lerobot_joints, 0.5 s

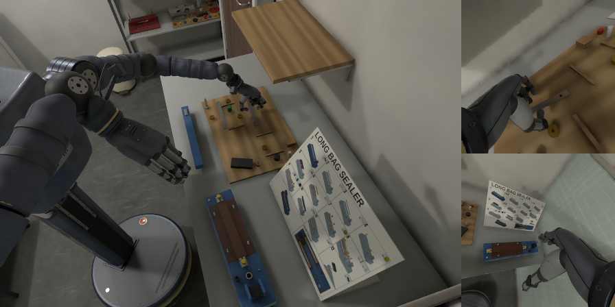R joints 116 16 -82 111 81 -98 94, 440 30 439, 0 0 -100, 100 0 0, 96, tips 15 -12 123, 21 106 124, 4 106 125, -13 107 122, -28 104 102. L joints -1 62 -2 71 65 -42 13, 483 620 38, 5 -15 -99, -89 -45 2, 22, tips 17 -21 106, 17 -73 107, 7 -44 74, -10 -41 66, -21 -39 60. Torso joints 808. Camera 728 -245 931, -24 55 -80, 95 30 -8
{"right_j1.pos": 115.7, "right_j2.pos": 15.5, "right_j3.pos": -82.2, "right_j4.pos": 110.6, "right_j5.pos": 81.3, "right_j6.pos": -98.1, "right_j7.pos": 93.8, "right_grip.pos": 100, "right_thumb_x.pos": 14.9, "right_thumb_y.pos": -12.0, "right_thumb_z.pos": 123.1, "right_index_x.pos": 21.1, "right_index_y.pos": 105.6, "right_index_z.pos": 124.2, "right_middle_x.pos": 3.9, "right_middle_y.pos": 106.3, "right_middle_z.pos": 125.3, "right_ring_x.pos": -12.5, "right_ring_y.pos": 106.7, "right_ring_z.pos": 121.6, "right_little_x.pos": -28.1, "right_little_y.pos": 104.4, "right_little_z.pos": 102.2, "left_j1.pos": -0.9, "left_j2.pos": 61.6, "left_j3.pos": -2.1, "left_j4.pos": 71.0, "left_j5.pos": 65.1, "left_j6.pos": -41.6, "left_j7.pos": 12.9, "left_grip.pos": 23, "left_thumb_x.pos": 17.0, "left_thumb_y.pos": -21.4, "left_thumb_z.pos": 106.2, "left_index_x.pos": 16.9, "left_index_y.pos": -72.6, "left_index_z.pos": 107.4, "left_middle_x.pos": 6.5, "left_middle_y.pos": -43.7, "left_middle_z.pos": 74.4, "left_ring_x.pos": -9.8, "left_ring_y.pos": -40.6, "left_ring_z.pos": 66.1, "left_little_x.pos": -21.1, "left_little_y.pos": -38.6, "left_little_z.pos": 59.8, "t1.pos": 808.4}

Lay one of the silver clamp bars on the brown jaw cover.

{"right_j1.pos": 115.7, "right_j2.pos": 15.5, "right_j3.pos": -82.2, "right_j4.pos": 110.6, "right_j5.pos": 81.3, "right_j6.pos": -98.1, "right_j7.pos": 93.7, "right_grip.pos": 100, "right_thumb_x.pos": 14.9, "right_thumb_y.pos": -12.0, "right_thumb_z.pos": 123.1, "right_index_x.pos": 21.1, "right_index_y.pos": 105.6, "right_index_z.pos": 124.3, "right_middle_x.pos": 3.9, "right_middle_y.pos": 106.3, "right_middle_z.pos": 125.3, "right_ring_x.pos": -12.6, "right_ring_y.pos": 106.7, "right_ring_z.pos": 121.6, "right_little_x.pos": -28.2, "right_little_y.pos": 104.3, "right_little_z.pos": 102.2, "left_j1.pos": -0.3, "left_j2.pos": 60.1, "left_j3.pos": -2.3, "left_j4.pos": 67.4, "left_j5.pos": 66.7, "left_j6.pos": -39.1, "left_j7.pos": 8.5, "left_grip.pos": 23, "left_thumb_x.pos": 16.9, "left_thumb_y.pos": -21.5, "left_thumb_z.pos": 106.1, "left_index_x.pos": 16.9, "left_index_y.pos": -72.7, "left_index_z.pos": 107.3, "left_middle_x.pos": 6.5, "left_middle_y.pos": -43.0, "left_middle_z.pos": 73.7, "left_ring_x.pos": -9.8, "left_ring_y.pos": -40.9, "left_ring_z.pos": 65.6, "left_little_x.pos": -20.8, "left_little_y.pos": -38.5, "left_little_z.pos": 59.8, "t1.pos": 808.4}
